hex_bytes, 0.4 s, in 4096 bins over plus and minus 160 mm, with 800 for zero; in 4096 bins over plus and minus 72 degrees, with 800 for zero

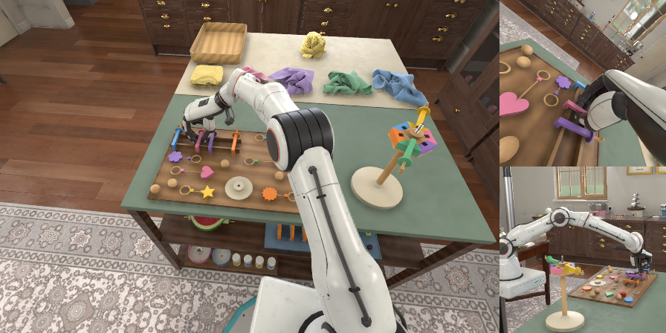R -195 691 676, -14 99 2, -98 -14 11, 6, tips 22 53 176, 34 80 178, 9 79 177, -14 57 85, -30 57 77. Base. Camera 1513, 0 79 61, 100 0 0

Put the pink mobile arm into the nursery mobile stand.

80281D639800800800FFF8008008008008008008008008007F68087DC7FB80D7D9800800800
